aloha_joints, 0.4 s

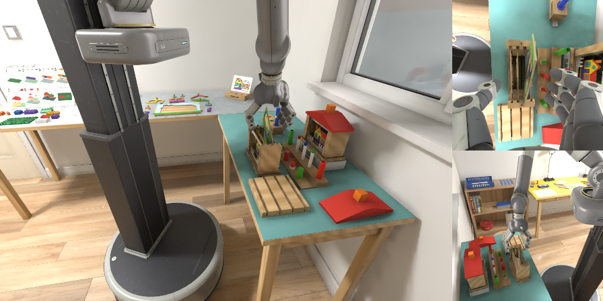R joints 16 50 26 127 0 6 -27, 451 153 187, 1 34 -94, 90 40 15, 93, tips 0 -65 176, 30 51 178, 0 51 178, -30 49 178. Torso joints 947. Base. Camera 514 -580 500, -26 82 -52, 95 30 0
[0.280, 0.880, 0.451, 2.215, -0.004, 0.099, -0.469, 0.61, 0.000, -0.065, 0.176, 0.030, 0.051, 0.178, 0.000, 0.051, 0.178, -0.030, 0.049, 0.178, 0.947, 0.000, 0.000, 0.000]

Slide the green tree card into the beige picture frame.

[0.590, 1.017, 0.624, 2.159, -0.083, 0.251, -0.623, 0.39, 0.000, -0.048, 0.176, 0.030, 0.032, 0.178, 0.000, 0.032, 0.178, -0.030, 0.030, 0.178, 0.947, 0.000, 0.000, 0.000]
